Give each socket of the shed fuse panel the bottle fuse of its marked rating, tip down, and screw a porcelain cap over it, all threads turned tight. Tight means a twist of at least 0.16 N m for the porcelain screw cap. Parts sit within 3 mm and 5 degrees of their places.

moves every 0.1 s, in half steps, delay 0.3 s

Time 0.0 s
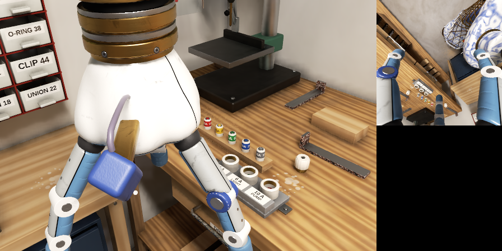C532 R490555303501600500413501550142t500418647i571541647m429541647e412501283

hold
B503499500
B510495500
B520491500
B529487500
B536484500
B541481500
B542480500
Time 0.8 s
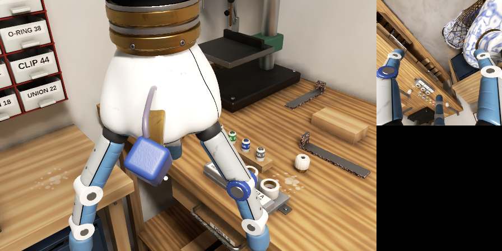C532 R496555307501600500413501550142t500418647i571541647m429541647e416501285

B541481500
B539483499
B533486499
B524489500
B514493500
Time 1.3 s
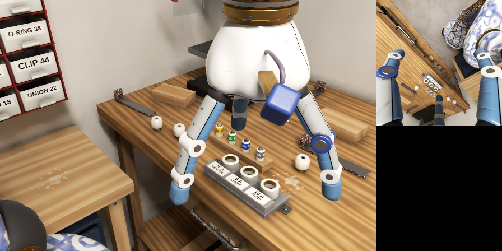C532 R515555321500600500413501550142t500418647i571541647m429541647e435501299

hold
hold
hold
hold
R502504512t500502500i499499500m501499500
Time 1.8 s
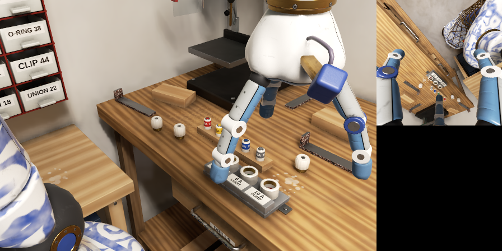C532 R523555327500600500413501550142t500418647i571541647m429541647e445501306

R500508526t500507500i494497500m506497500
R501514548501498502500t500512500i490494500m510494500
R503520570t500511500i490495500m510495500
R502526588500498500500t500508499i491495499m509495499
R500530598500498500500t500506500i491495500m509495500
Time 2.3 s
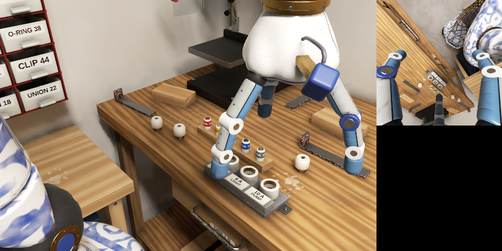C532 R523556331500600500413500550137t500423647i566538647m434538647e445501307

R500532601500496500500t500505500i491494500m509494500
R504532603502496499500t500506500i490494500m510494500
R504530603502496499500t500507500i490494500m510494500
R503530601t500508500i490494500m510494500
R501530602503496500500t500508500i490494500m510494500
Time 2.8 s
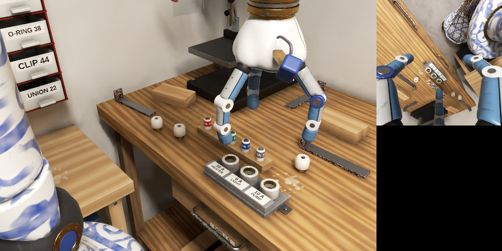C532 R524564356500600499412500547105t500436647i551530647m449530647e451499317

R502532604503496500500t500508500i490494500m510494500
R502532604502496499500t500508500i489494500m511494500
R502532604502496499500t500509500i489494500m511494500
R504530603t500512500i489494500m511494500
R504530603503496497500t500512500i490494500m510494500
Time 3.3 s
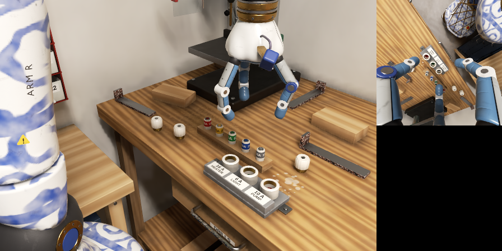C532 R524573384499600499410500544074t500449647i536521647m464521647e458500336

R504534603t500512500i495497500m505497500
R504536603503496500500t500512500i496498500m504498500
R504540600503496500500t500504500i498499499m503499499
R504546597502496499500t500506498i489494496m511494496
R502554591502496499500t500503500i499500500m500499500e518550573
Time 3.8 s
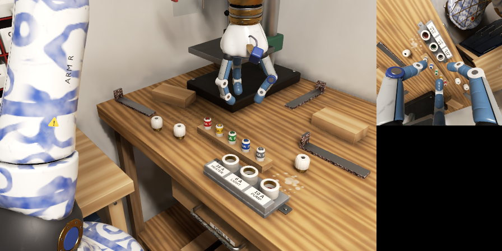C532 R524582412500600499409500541042t500466647i523513647m477513647e465506356

R503564586t500504499i497498499m502498499e516554567
R503576570504496499500t500510497i491495496m508495496e517552556
R503586554t500500501i503501501m498502501
R502586532502498499500t500499501i506503502m495503502
R500578513502498499500t500497502
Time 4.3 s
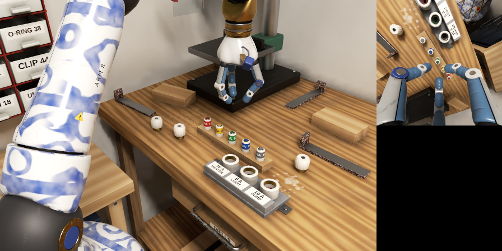C532 R525597437500600499408500538028t500474646i517510645m482510645e471520377

R501556502
R502536499502498499500
R500516500
R500504500
hold
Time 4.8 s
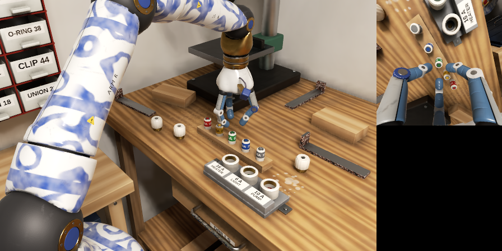C532 R525617443500600500407500536032t500475647i521512646m480512646e474529385

hold
hold
R501508502
R500520503
R500532503
R501538502
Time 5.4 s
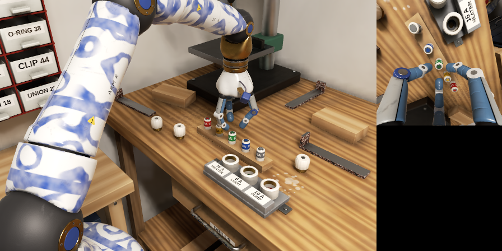C532 R525618443500600500407500536032t500475647i521512646m479512646e474530385

R501534502
R500524500
R499512498
R500504500
hold
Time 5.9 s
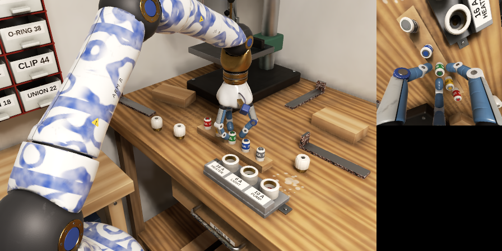C532 R525627444500600500407500536032t500475647i521512646m479512646e476533387

hold
Rt500503500i498499500m502499500
Rt500505500i496498500m504498500
Rt500505500
Rt500505500i496498500m504498500
Rt500505500i496498500m504498500
Rt500505500i496498500m504498500
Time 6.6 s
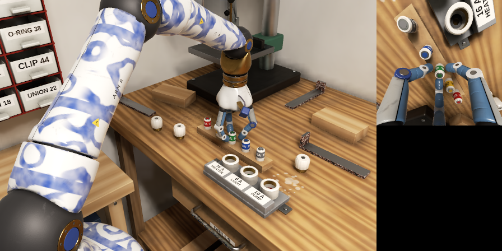C532 R525628444500600500407500536028t500478647i520511646m481511646e476534388

Rt500505500i496498500m504498500
Rt500502499i497498499m503498499
Rt500505497i493495496m508495496
Rt500509495i488493493m512493493
R500498500t500510495m513493493
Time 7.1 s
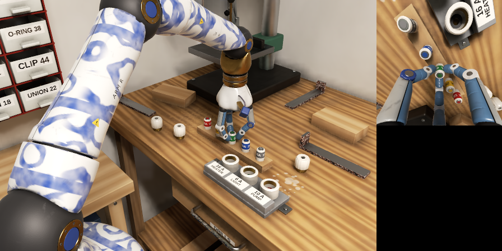C532 R525628444500600500407500536018t500484647i515509647m485509647e476534388

R500486500m512493493
R500474500
R500460500
R500448497
R503434485
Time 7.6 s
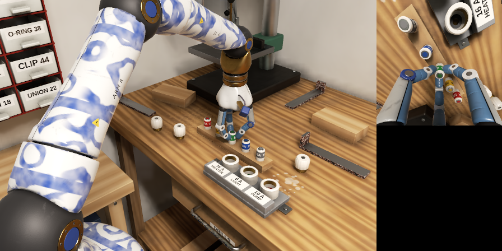C532 R525627444500600500407500536016t500485646i514508646m486508646e476533387

R505428465e486460470
R511446434
R515472408
R518490395
R516498396
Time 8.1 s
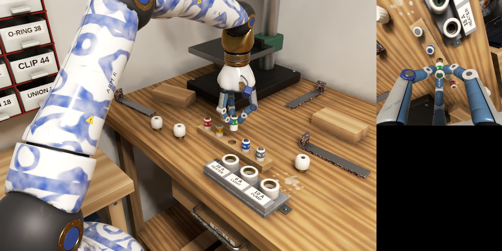C532 R526611440500600500407500536016t500485646i514508646m486508646e474526382

R513508409
R512516426
R508522452
R502522477
R501514492
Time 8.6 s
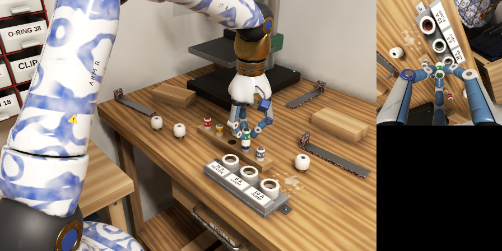C532 R530609415500600501407500536016t500485646i514508646m486508646e472514367

hold
hold
hold
R500512500
R502526499
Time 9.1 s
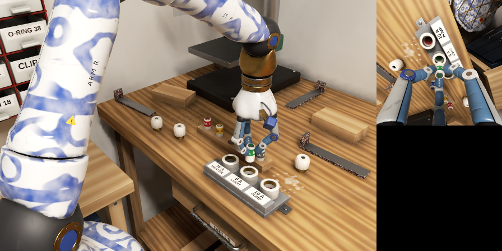C532 R531613408500600500407500536016t500485646i514508646m486508646e473513365

R502536499
R500538500e507514518
R500534500e504514517
R500528500
R499522498
